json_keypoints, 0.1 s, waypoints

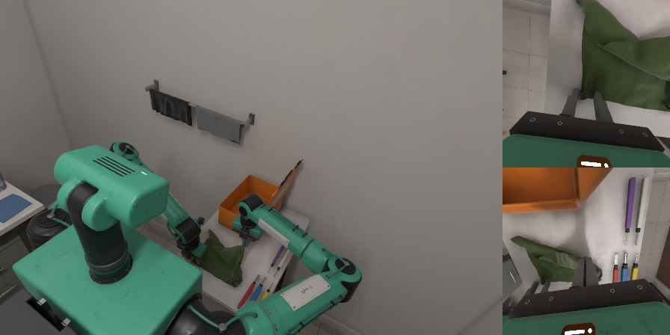R 545 -70 111, 0 0 -100, 11 -99 0, 2. L 425 90 25, 17 1 -99, 1 -100 0, 30. Base. Camera -135 -372 1063, 72 34 -61, 49 -86 10
{"right": {"points": [545.1, -70.7, 230.6, 544.2, -59.5, 110.6, 546.6, -81.1, 110.6]}, "left": {"points": [404.9, 89.2, 143.1, 425.4, 64.7, 24.8, 424.7, 115.0, 24.9]}, "base": [0.0, 0.0, 0.000]}

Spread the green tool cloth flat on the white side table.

{"right": {"points": [545.1, -71.7, 230.8, 543.9, -59.8, 110.8, 546.6, -82.6, 110.7]}, "left": {"points": [405.9, 90.7, 134.9, 425.5, 66.3, 16.4, 424.8, 116.7, 16.6]}, "base": [0.0, 0.7, 0.000]}
